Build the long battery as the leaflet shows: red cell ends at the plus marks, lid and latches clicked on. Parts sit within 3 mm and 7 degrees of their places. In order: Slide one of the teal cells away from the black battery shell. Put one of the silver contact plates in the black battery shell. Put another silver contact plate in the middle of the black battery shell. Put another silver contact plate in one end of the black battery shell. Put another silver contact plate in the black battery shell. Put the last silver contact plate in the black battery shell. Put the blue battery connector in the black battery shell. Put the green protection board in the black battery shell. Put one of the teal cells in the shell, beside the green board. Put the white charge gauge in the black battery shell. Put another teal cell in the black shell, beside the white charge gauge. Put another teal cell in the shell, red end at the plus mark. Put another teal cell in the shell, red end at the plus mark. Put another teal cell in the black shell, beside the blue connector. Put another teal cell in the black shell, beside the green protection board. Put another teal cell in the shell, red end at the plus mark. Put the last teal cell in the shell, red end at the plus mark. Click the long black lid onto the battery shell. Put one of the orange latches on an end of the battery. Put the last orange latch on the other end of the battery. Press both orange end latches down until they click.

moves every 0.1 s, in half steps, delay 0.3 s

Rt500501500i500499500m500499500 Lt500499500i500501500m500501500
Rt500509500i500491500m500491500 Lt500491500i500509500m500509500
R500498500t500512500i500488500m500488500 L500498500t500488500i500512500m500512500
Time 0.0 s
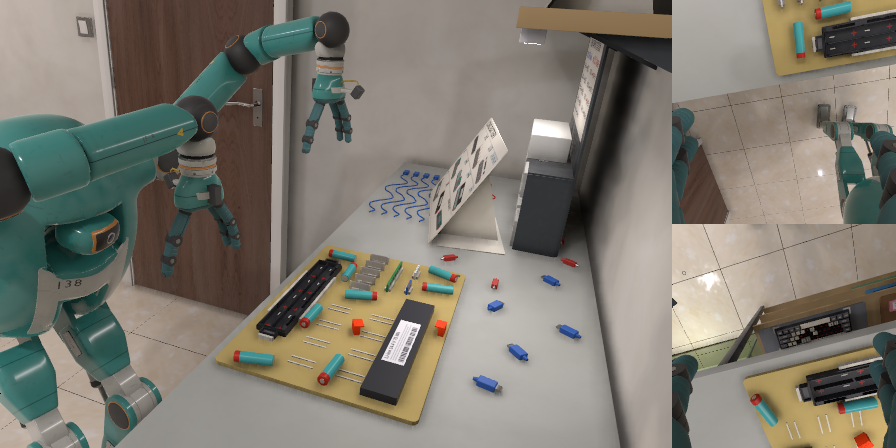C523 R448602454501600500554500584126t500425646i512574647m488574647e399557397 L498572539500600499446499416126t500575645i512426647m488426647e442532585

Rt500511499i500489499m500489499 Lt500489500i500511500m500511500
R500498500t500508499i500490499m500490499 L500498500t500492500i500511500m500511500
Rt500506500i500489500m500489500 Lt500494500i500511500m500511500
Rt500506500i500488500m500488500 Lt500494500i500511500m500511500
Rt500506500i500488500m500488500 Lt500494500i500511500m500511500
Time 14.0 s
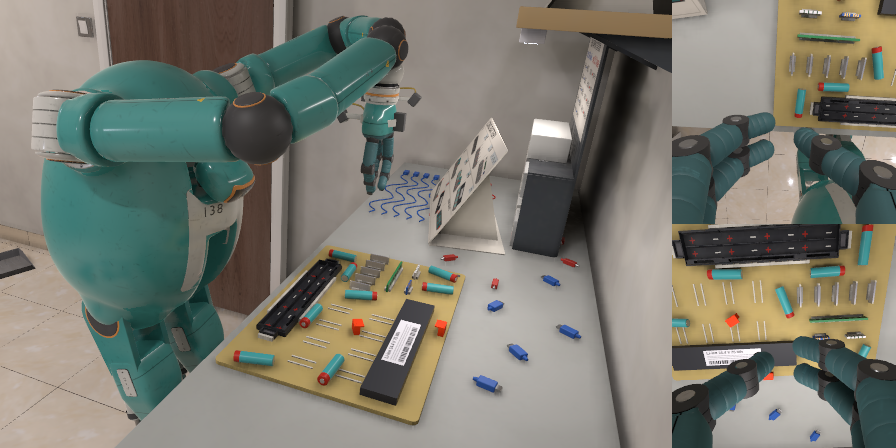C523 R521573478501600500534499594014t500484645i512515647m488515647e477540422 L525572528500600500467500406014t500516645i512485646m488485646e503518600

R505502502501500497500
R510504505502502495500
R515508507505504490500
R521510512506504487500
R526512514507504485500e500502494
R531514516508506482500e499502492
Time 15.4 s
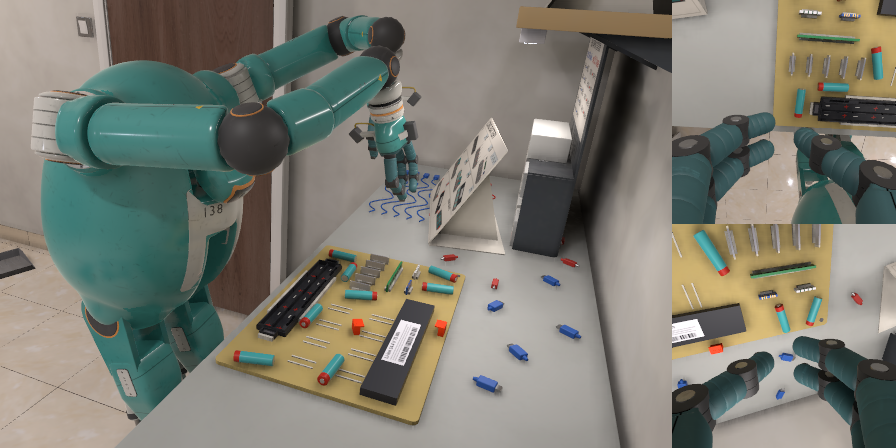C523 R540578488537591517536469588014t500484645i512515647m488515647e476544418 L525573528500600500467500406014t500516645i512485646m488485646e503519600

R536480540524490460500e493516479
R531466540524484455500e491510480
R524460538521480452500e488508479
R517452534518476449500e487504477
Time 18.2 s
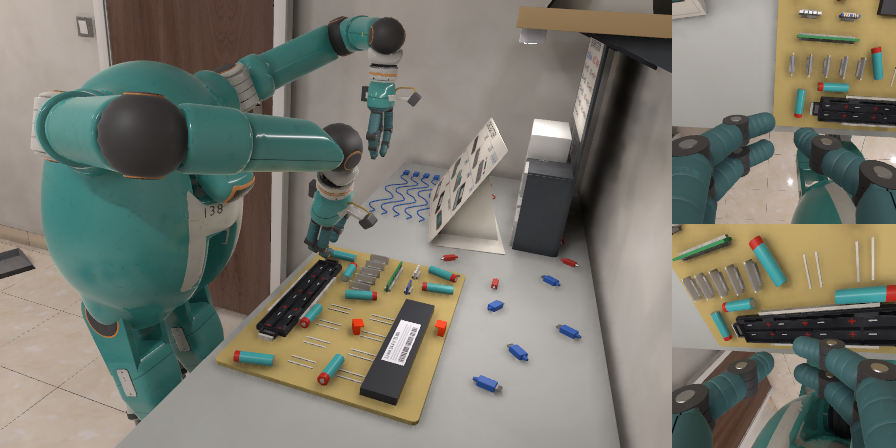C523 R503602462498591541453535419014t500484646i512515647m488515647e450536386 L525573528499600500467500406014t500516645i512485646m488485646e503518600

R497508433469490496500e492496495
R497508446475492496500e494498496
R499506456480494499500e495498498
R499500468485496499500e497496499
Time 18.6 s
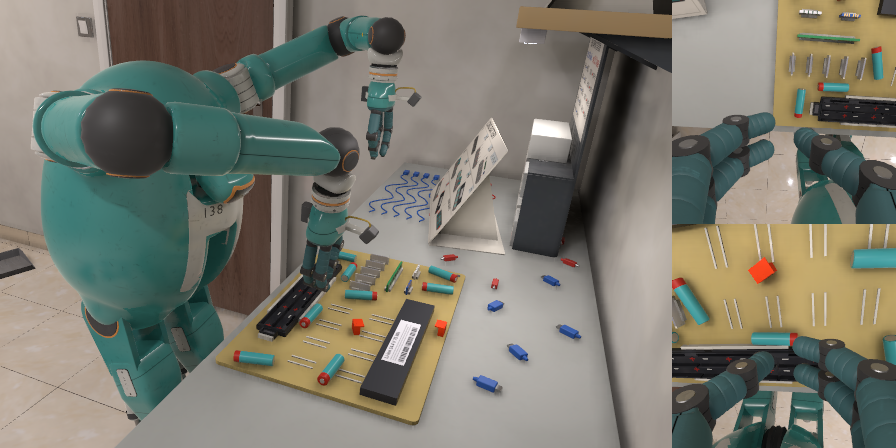C523 R502606442499599514463513408014t500484646i512515647m488515647e448535384 L525572528500600500467500406014t500516645i512485646m488485646e503518600

R500500481
R499502492496500501500
hold
hold
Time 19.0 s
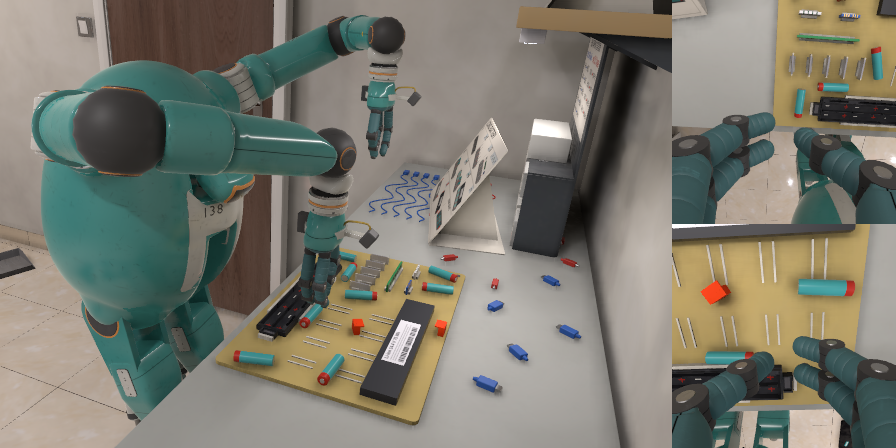C523 R502607434500600501467501406014t500484646i512515647m488515647e447535383 L525572528500600500467500406014t500516645i512485646m488485646e503519600

hold
R499506520500498500500t500494500i500506500m500506500
R496514542500494500500t500486500i500514500m500514500
R493530562499492498500t500479500i500521500m500521500
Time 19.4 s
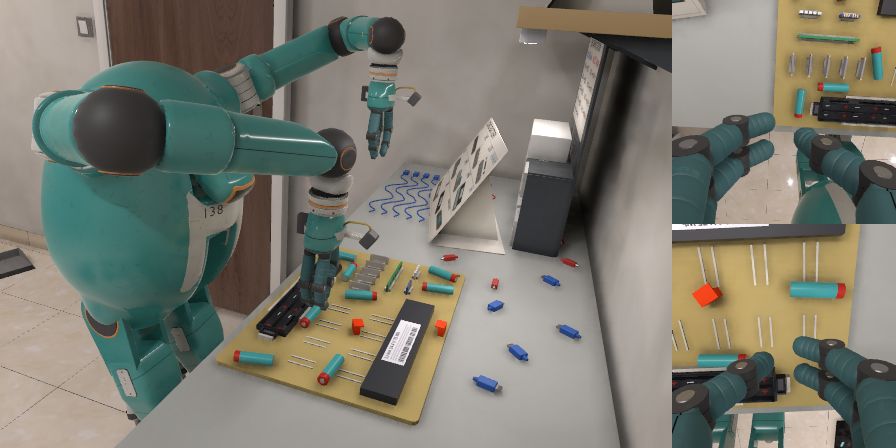C523 R502607433500600500467500406014t500484646i512515647m488515647e447534384 L525572528500600500467500406014t500516645i512485646m488485646e503518600

R491544575499492498500t500476500i500524500m500524500
R492552577500492500500
R493554570500492500500
R494548553499492498500
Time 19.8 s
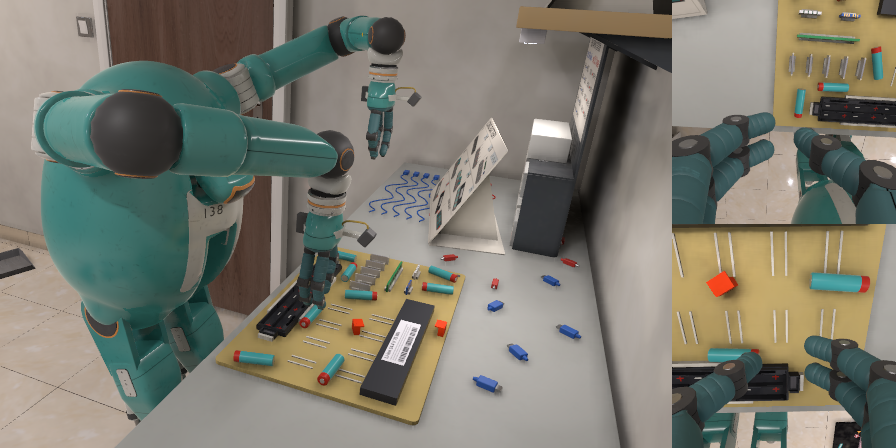C523 R501612443501600499471500404046t500467646i512531647m488531647e454538389 L525572528500600500467500406014t500516645i512485646m488485646e503519600

R496536536t500499500
R498520518i500501500
Rm500501500
hold
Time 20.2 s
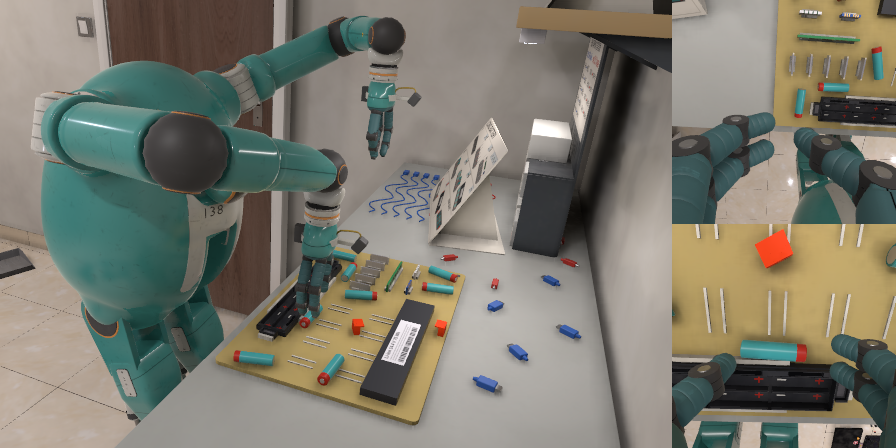C523 R499623457501600499476499403072t500454646i512543647m488543647e462544396 L525573528500600500467500406014t500516645i512485646m488485646e503519600

hold
hold
hold
hold
R499508498
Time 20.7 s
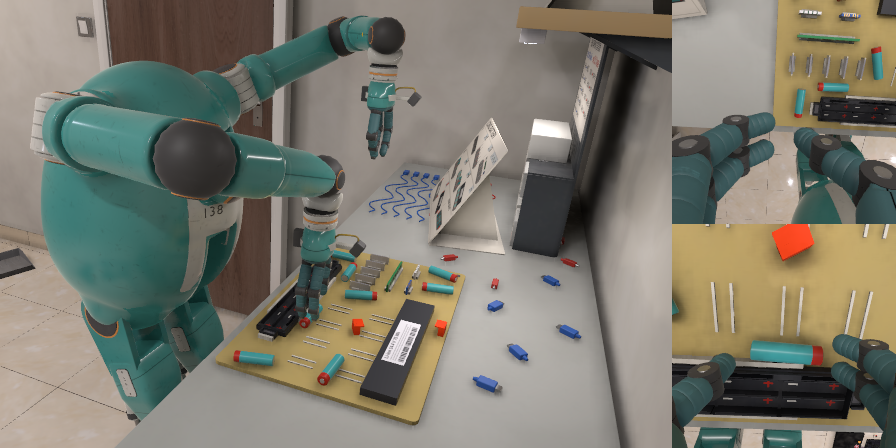C523 R499624458501600499476499403073t500454646i512544647m488544647e463544396 L525572528500600500467500406014t500516645i512485646m488485646e503519600

R499516496501498502500
R499524496
R501526497t500504500i500496500m500496500
R502522499t500507500i500495500m500494500
R500512500t500505500i500497500m500496500
R500506500i500497500m500498500
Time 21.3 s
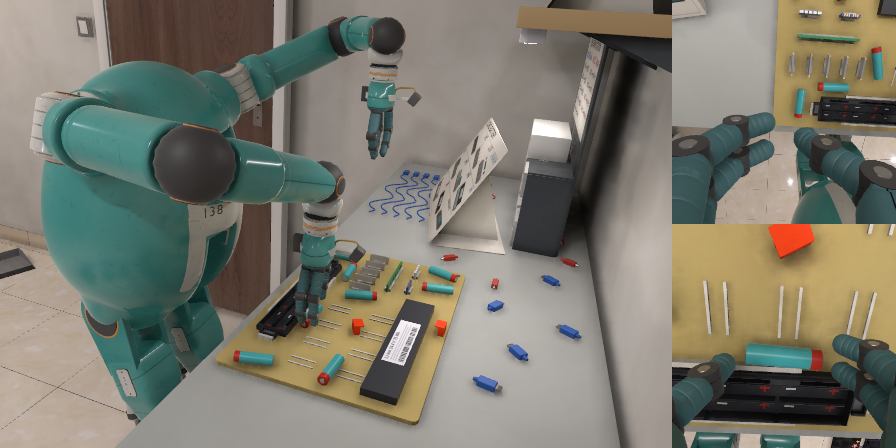C523 R499628457500600499477499403072t500454646i512544647m488544647e463547396 L525572528500600500467500406014t500516645i512485646m488485646e503519600

R500502500t500505500i500495500m500495500
hold
Rt500501500i500499500m500499500
Rt500507499i500496499m500494499
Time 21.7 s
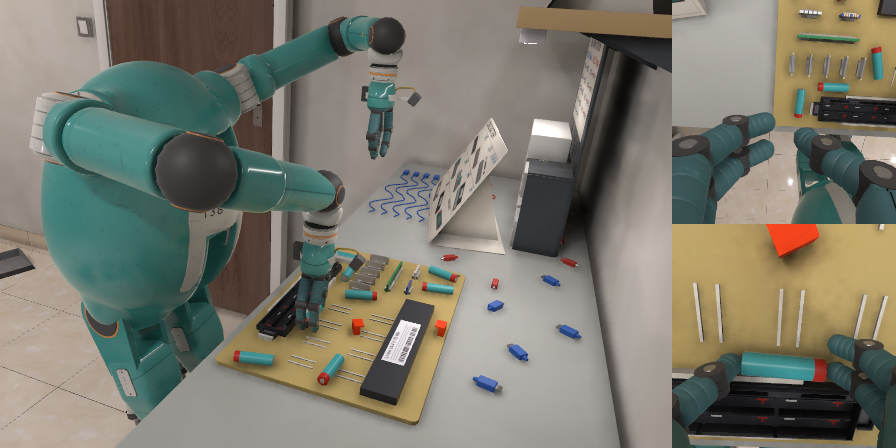C523 R499631457500600499477500403063t500460646i512540647m488540647e463548396 L525572528500600500467500406014t500516645i512485646m488485646e503519600

Rt500514497i500491498m500489498
R500498500t500517496i500489498m500486498
R500488500t500515497m500485498
R504480499t500515497i500493499m500480497
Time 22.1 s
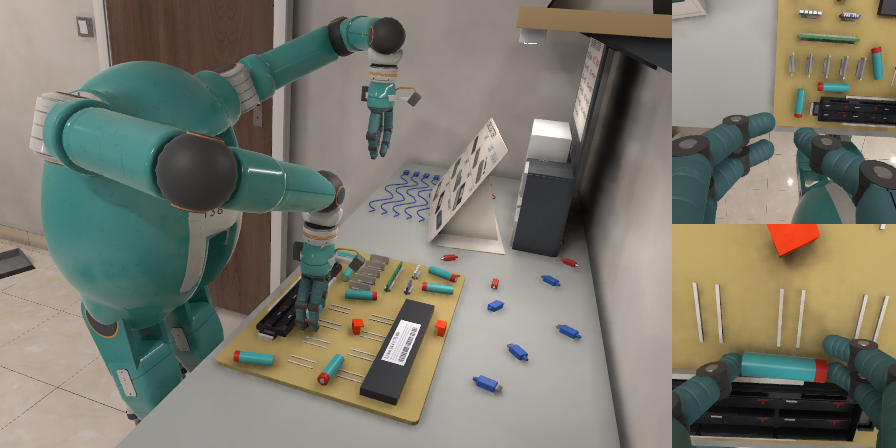C523 R499631457500600499477500403058t500462646i512535646m488539647e463548396 L525572528500600500467500406014t500516645i512485646m488485646e503519600

R513482495500498500500t500512498i500497500m500483498
R522490490500494500500t500510499i500501501m500485499
R522496490500494500500t500507499i500504501m500487499e502492506
R521502493500496500500t500505500i500505501m500488499
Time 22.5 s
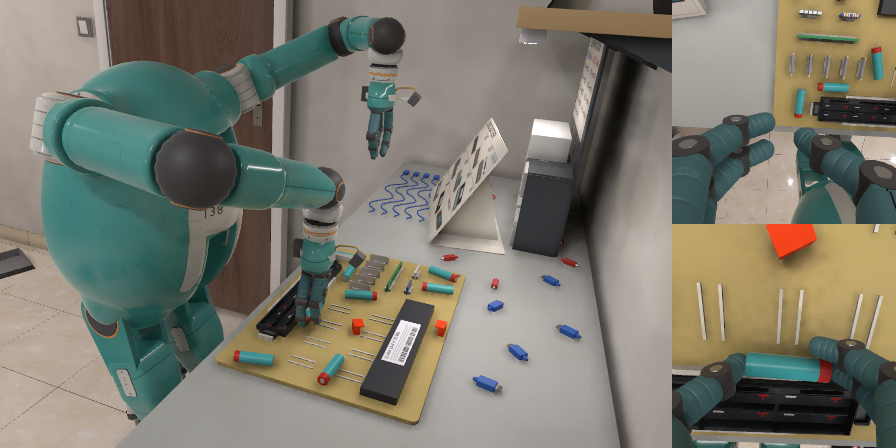C523 R500628457501600499477499403050t500465645i512524645m488541647e463547396 L525572528500600500467500406014t500516645i512485646m488485646e503518600

R511508496t500504500i500505501m500489499
R502516499t500504500m500490499
R500514500t500506499i500501500m500488498
R500508500t500505499m500490499
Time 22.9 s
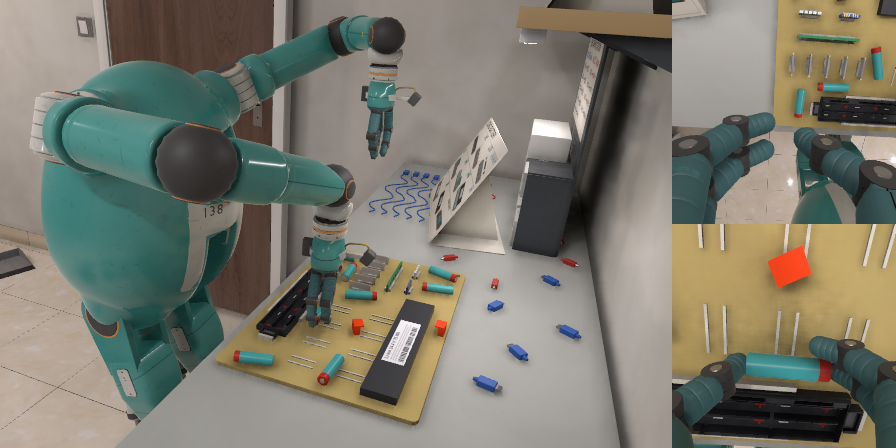C523 R505628455501600499481499402053t500464646i512528646m488541647e463546397 L525572528500600500467500406014t500516645i512485646m488485646e503518600

Rt500502500m500497500
Rt500499500i500501500m500501500
Rt500498500i500502500m500503500
Rt500497500i500504500m500504500
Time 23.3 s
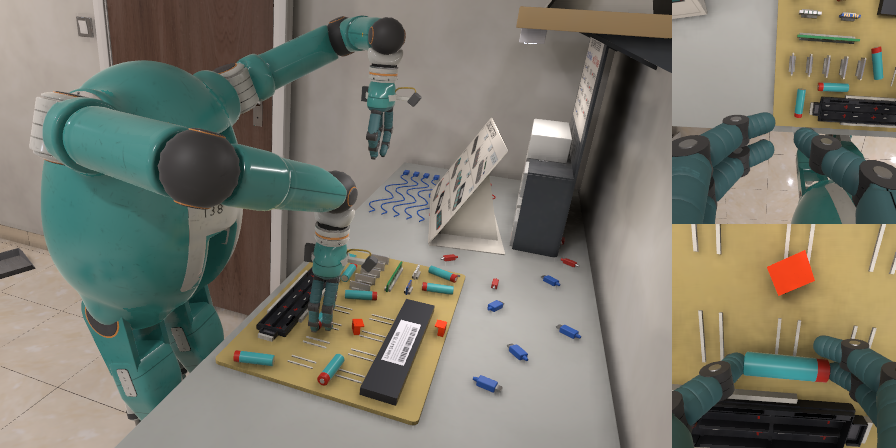C523 R504630455500600499481499402055t500463646i512530646m488540647e463548397 L525572528500600500467500406014t500516645i512485646m488485646e503518600

Rt500496500i500505500m500505500
Rt500495500i500511501
Rm500501500
Ri500507500m500497500
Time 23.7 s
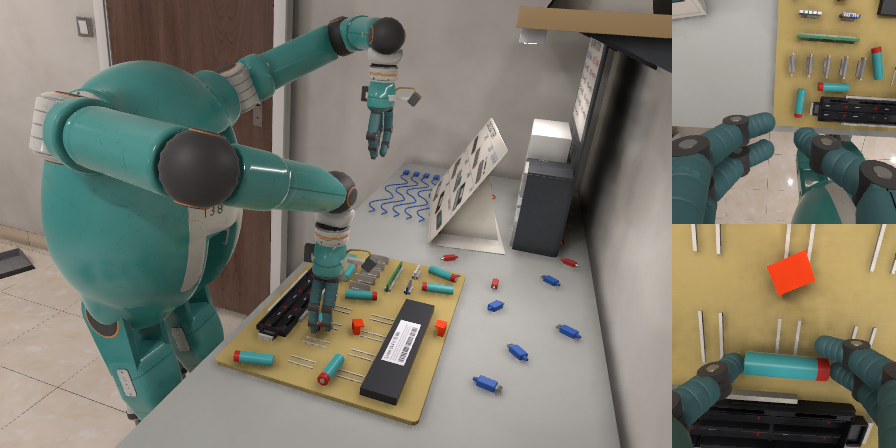C523 R504630455500600499481499402060t500460646i512532646m488544647e463548397 L525572528500600500467500406014t500516645i512485646m488485646e503518600

hold
hold
Ri500501500
R500498500
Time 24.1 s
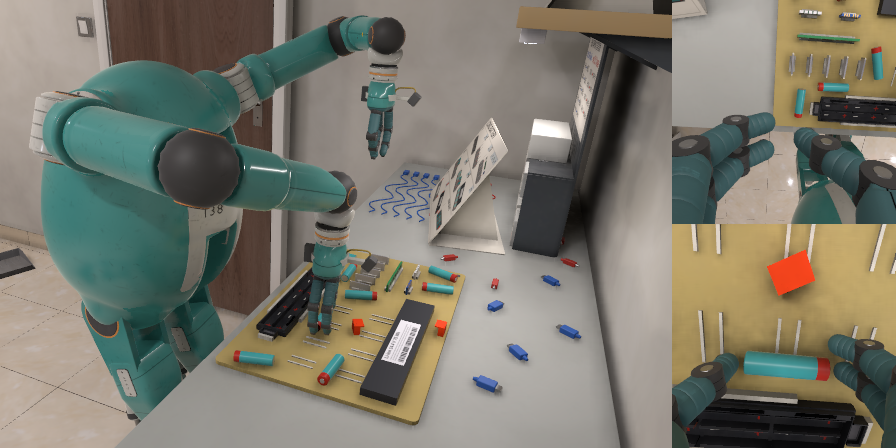C523 R504630455501600499481499402070t500456646i512542647m488545647e463548397 L525572528500600500467500406014t500516645i512485646m488485646e503518600

R500486500
R500474500
R500472500
R500476500
hold
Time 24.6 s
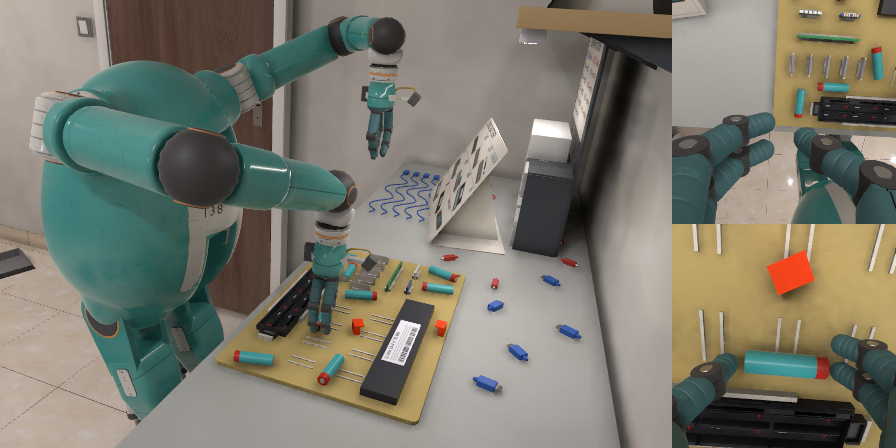C523 R505628455501600499481499402069t500456646i512543647m488543647e463546397 L525572528500600500467500406014t500516645i512485646m488485646e503518600

R500496500
hold
hold
R510490522t500508500i500492500m500492500 L519512495501502497500
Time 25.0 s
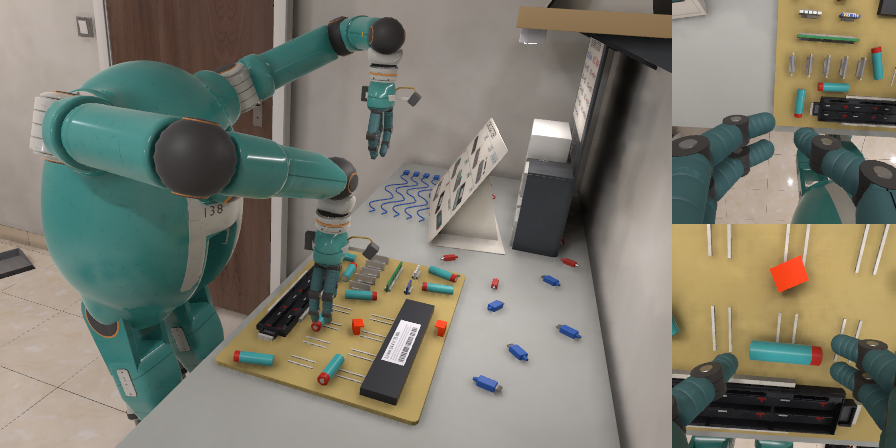C523 R504624455501600499481499402069t500456646i512543647m488543647e463544396 L525572528500600500467500406014t500516645i512485646m488485646e503518600

R523482547498504501500t500512500i500488500m500488500 L540528488
R535484573496506501500t500512500i500488500m500488500 L561552480504500499500
R543488591496508499500t500512500i500488500m500488500 L577570477506500498500e536524453
R546492598496508499500t500513500i500488500m500487500 L582582475506500498500e539530448
R545494596496508499500t500513500i500488500m500487500 L582588475505500496500e538538446
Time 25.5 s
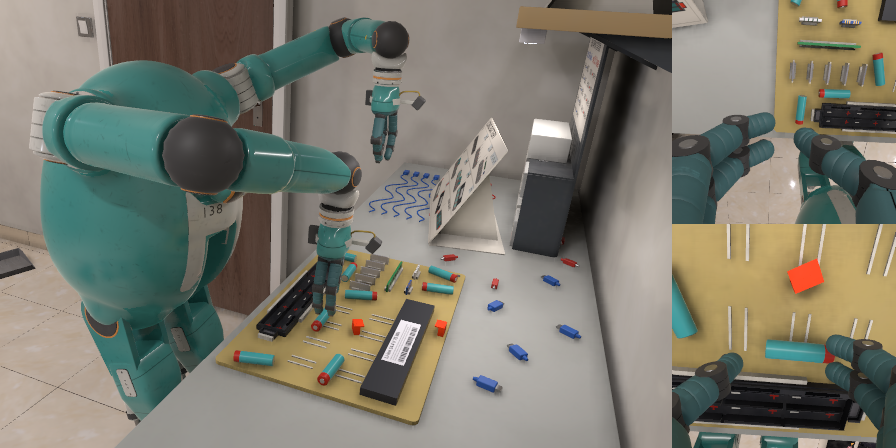C523 R507622462500600498479499402053t500465646i512535647m488535647e468544404 L531577526501600501466501406014t500516645i512485646m488485646e506521596

R543500597496510501500t500503499i500495500m500495499 L582594473505500496500e537548442
R543502597497510499500t500506498i500495499m500495498 L582594473e533552439
R541510591497508499500t500504500i500497500m500496500 L578596474503500497500
R539514584497506499500t500503499i500497499m500498499 L569594479505500496500
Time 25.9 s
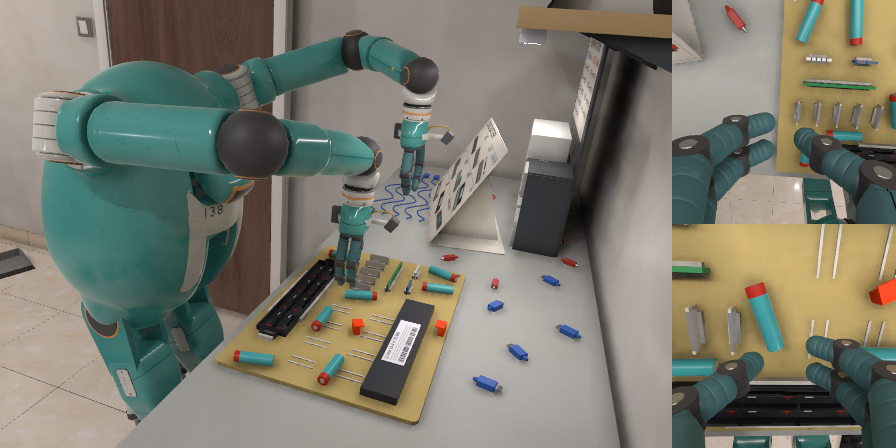C523 R517620482499600495473495404024t500480646i512521647m488521647e479546427 L548595521501600505466506406014t500516645i512485646m488485646e515529583

R529514564497506499500t500508497i500493498m500494498 L553576483
R519514542t500501500i500497500m500498500 L536556489501502496500
R509510518t500502500i500499500m500499500 L517530494
Rt500506498i500496499m500495499
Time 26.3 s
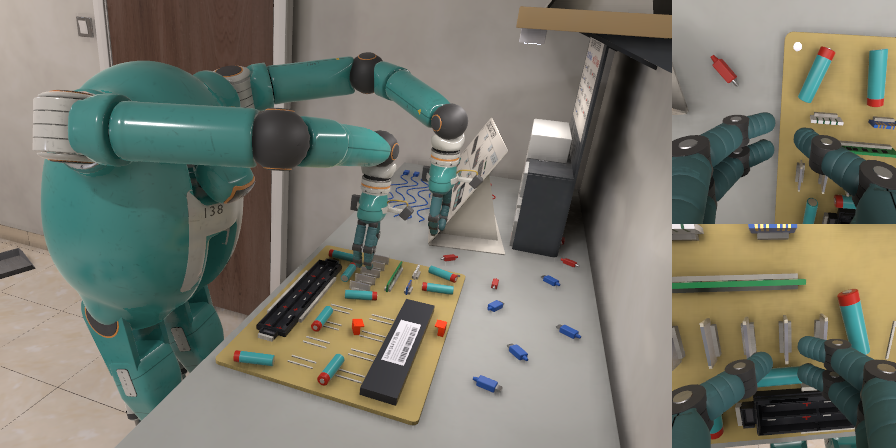C523 R525622501498600493467493406017t500483645i512518646m488517646e482550448 L563615516502600509466509406014t500516645i512485646m488485646e520541570

Rt500499500i500500501m500501500
R500500500t500503499i500496499m500497499
R500502500t500495502i500502501m500502501
R499510498t500496502m500502502
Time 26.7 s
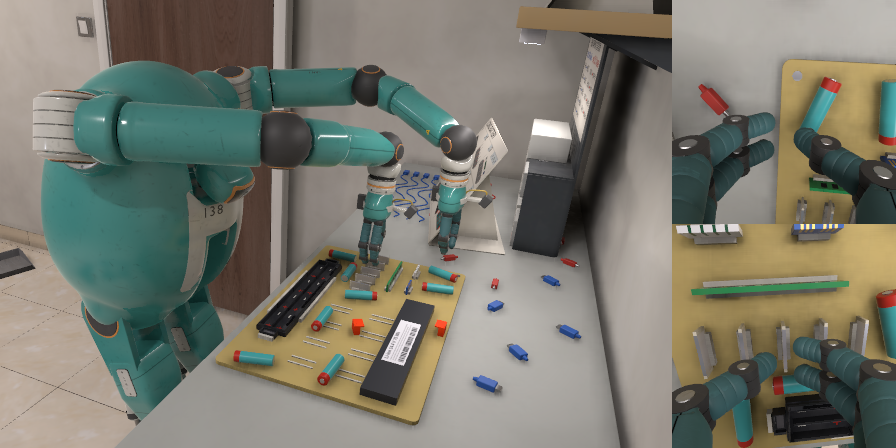C523 R527624505498600493466493406007t500489643i512513645m488513645e482551452 L567620515504600509465509407014t500516645i512485646m488485646e521543568

R499520496502502499500
R499524496m500501501
R499522498t500503501i500497501m500496500
R500516500t500504500i500496500m500494499
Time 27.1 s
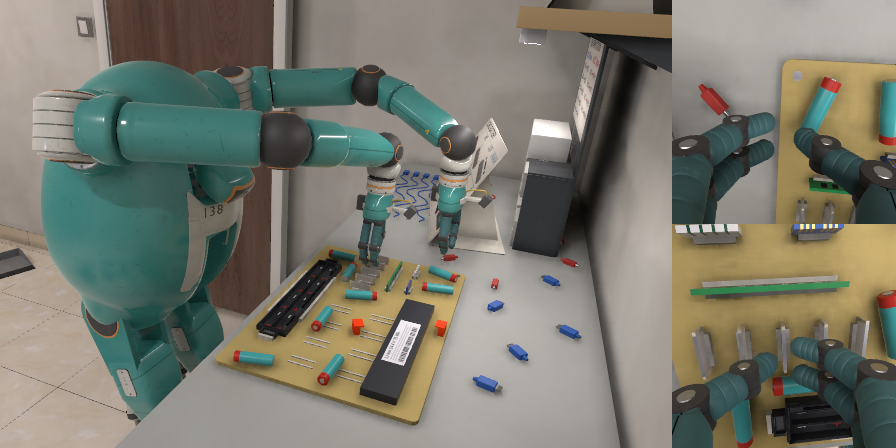C523 R527625505499600493466493406013t500485645i512514646m488515646e482552451 L567620515504600508465509407014t500516645i512485646m488485646e521543569

R500510500t500505500i500495500m500494500
R502506499t500505500i500494500m500495500
Rt500505500i500495500m500495500
R500500500t500505500i500495500m500495500
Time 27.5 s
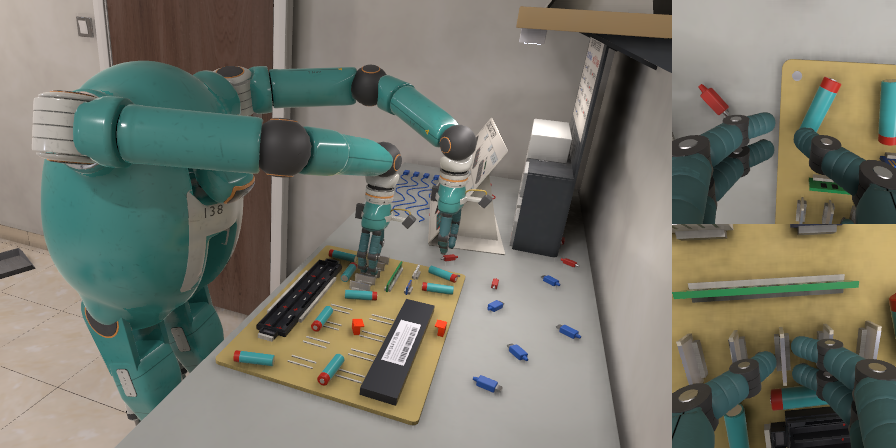C523 R527629505499600494465494406007t500487646i512512647m488511646e482554451 L567620515504600508465509407014t500516645i512485646m488485646e521543569

Rt500503499i500498499m500498499
R500492500t500509495i500493496m500494496
R499484498t500514492i500489494m500489494 L498500501
R497476497t500515492i500488495m500488495 L478494499
